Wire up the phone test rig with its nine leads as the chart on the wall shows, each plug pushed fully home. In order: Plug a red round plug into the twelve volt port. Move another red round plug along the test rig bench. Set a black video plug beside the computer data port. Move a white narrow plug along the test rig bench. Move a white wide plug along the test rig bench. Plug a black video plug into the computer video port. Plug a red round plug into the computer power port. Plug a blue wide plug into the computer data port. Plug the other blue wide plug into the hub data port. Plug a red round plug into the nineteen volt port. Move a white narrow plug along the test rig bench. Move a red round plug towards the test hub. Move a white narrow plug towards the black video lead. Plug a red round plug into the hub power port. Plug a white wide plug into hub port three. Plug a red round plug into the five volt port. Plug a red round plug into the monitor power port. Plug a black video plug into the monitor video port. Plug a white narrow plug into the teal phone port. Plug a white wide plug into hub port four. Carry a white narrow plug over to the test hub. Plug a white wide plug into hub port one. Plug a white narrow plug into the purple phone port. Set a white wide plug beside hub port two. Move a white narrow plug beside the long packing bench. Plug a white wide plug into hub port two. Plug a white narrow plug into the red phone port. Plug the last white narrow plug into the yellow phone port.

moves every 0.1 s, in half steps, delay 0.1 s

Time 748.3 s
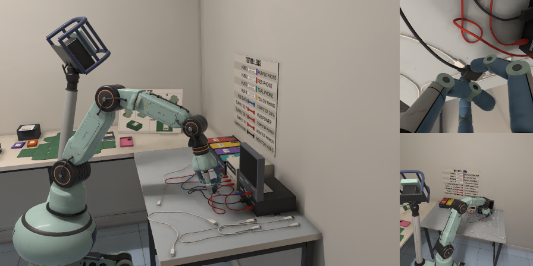C517 R514649556522597491592476468025t500527599i516506638m484506638e422571591

R577486509501430498500
R576486510501436498500
R557490509501454498500
R540494506501470498500
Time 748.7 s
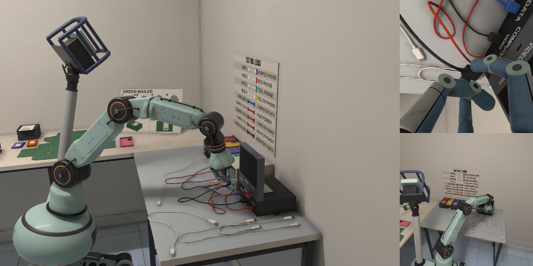C517 R530646559523597503596477515025t500527599i516506638m484506638e435583585

R522496504
R507500500500496500500
hold
hold
